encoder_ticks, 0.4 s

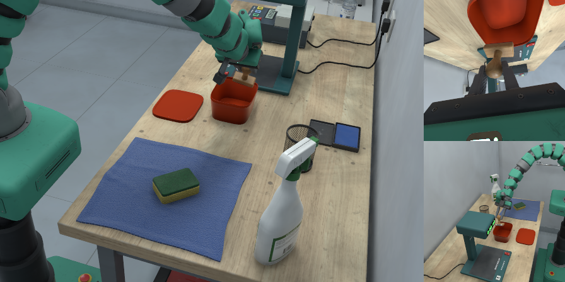R joints 49 12 19 24 28 8 -98, 457 -510 158, 69 -14 -71, 12 99 -8, 30. Torso joints 404. Camera -662 -714 747, 77 20 -60, 29 -95 6
2602,2185,2265,2321,2364,2138,934,30,404

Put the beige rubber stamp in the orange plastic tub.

2545,2175,2325,2339,2386,2099,938,26,404
